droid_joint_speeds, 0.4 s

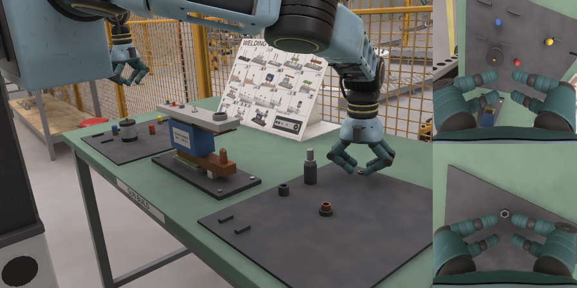R joints 72 38 -100 60 -92 64 -91, 554 -301 7, 0 0 -100, 41 -91 0, 18, tips 19 -17 109, 19 17 109, -19 17 109, -19 -17 109. L joints 92 98 -102 129 -97 82 47, 334 377 165, 0 0 -100, 97 25 0, 18, tips 19 17 109, 19 -17 109, -19 -16 109, -19 17 109. Torso joints 804. Base. Camera -129 -778 381, 52 79 -33, 81 -58 -9

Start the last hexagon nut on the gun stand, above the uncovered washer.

[-0.04, -0.03, 0.00, -0.05, 0.00, -0.03, -0.02, 0.85, 0.000, 0.006, 0.000, 0.000, -0.006, -0.001, 0.000, -0.006, -0.001, 0.000, 0.007, -0.001, 0.00, 0.00, 0.00, 0.00, 0.00, 0.00, 0.00, 0.84, 0.000, 0.000, 0.000, 0.000, 0.000, 0.000, 0.000, 0.000, 0.000, 0.000, 0.000, 0.000, 0.000, 0.000, 0.000, 0.000]
